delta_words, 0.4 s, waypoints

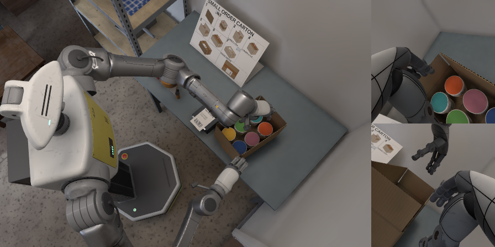R 127 1155 182, 37 84 40, 57 -54 62, 69, tips 12 8 134, 24 93 136, 6 93 135, -11 93 131. L 228 1101 379, -8 100 -1, -97 -8 -23, 104, tips 8 14 131, 24 -108 136, 6 -113 135, -11 -114 131. Base. Camera 1374, -7 95 32, 100 7 0

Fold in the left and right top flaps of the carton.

R left 26 down 3 away 15 tipaway 1 cw 5 tipright 1 close 13t501506500i500493500m500492500r500492500 L right 18 down 8 away 23 tipaway 1 ccw 5 tipright 2t500497502i501495498m500500501r500500500 B500500500
